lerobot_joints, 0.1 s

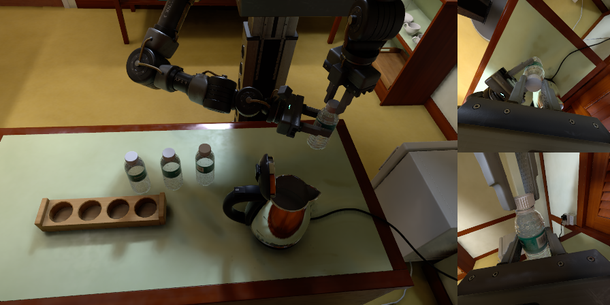R joints 37 34 -58 110 -17 -2 -130, 517 7 1016, 36 93 -8, 93 -36 -1, 45. L joints 115 -2 -110 87 -71 26 -69, 515 3 1090, -1 0 -100, 93 37 -1, 31. Torso joints 789. Camera 998 -328 1568, -59 11 -80, 10 99 5
{"right_j1.pos": 36.6, "right_j2.pos": 33.8, "right_j3.pos": -58.0, "right_j4.pos": 109.8, "right_j5.pos": -17.0, "right_j6.pos": -2.3, "right_j7.pos": -130.0, "right_grip.pos": 41, "left_j1.pos": 115.0, "left_j2.pos": -1.7, "left_j3.pos": -109.8, "left_j4.pos": 87.2, "left_j5.pos": -70.8, "left_j6.pos": 26.5, "left_j7.pos": -69.1, "left_grip.pos": 28, "t1.pos": 788.7}

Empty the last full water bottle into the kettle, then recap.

{"right_j1.pos": 34.1, "right_j2.pos": 33.2, "right_j3.pos": -57.6, "right_j4.pos": 112.8, "right_j5.pos": -13.7, "right_j6.pos": -9.5, "right_j7.pos": -131.8, "right_grip.pos": 37, "left_j1.pos": 115.1, "left_j2.pos": -1.8, "left_j3.pos": -110.0, "left_j4.pos": 87.2, "left_j5.pos": -70.7, "left_j6.pos": 26.2, "left_j7.pos": -40.9, "left_grip.pos": 0, "t1.pos": 789.8}
